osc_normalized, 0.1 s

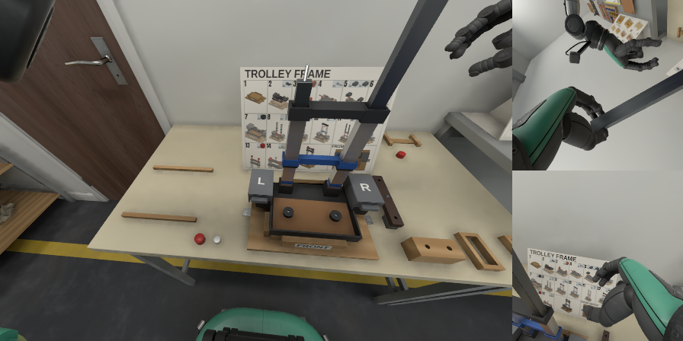R 503 -275 1116, 15 57 -81, 99 -6 14, 44, tips 15 17 124, 24 76 125, 6 76 125, -10 40 66, -21 39 59. L 461 -163 1308, 100 0 -9, 0 100 -1, 19, tips 16 -29 125, 24 -63 126, 7 -63 126, -10 -43 56, -22 -42 51. Base. Head 5 35. Camera 190 8 1195, 66 7 -75, 9 -100 -2

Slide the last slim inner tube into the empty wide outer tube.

[0.000, 0.000, 0.000, 0.000, 0.000, 0.000, 0.09, 0.000, 0.000, 0.000, 0.000, 0.000, 0.000, 0.000, 0.000, 0.000, 0.000, 0.000, 0.000, 0.000, 0.000, 0.000, 0.003, -0.001, -0.010, 0.000, 0.000, 0.000, 0.93, 0.000, 0.000, 0.000, 0.001, -0.007, 0.007, 0.000, 0.000, 0.000, 0.000, 0.000, 0.000, 0.000, 0.000, 0.000, 0.000, 0.000, 0.000, 0.000, 0.000]
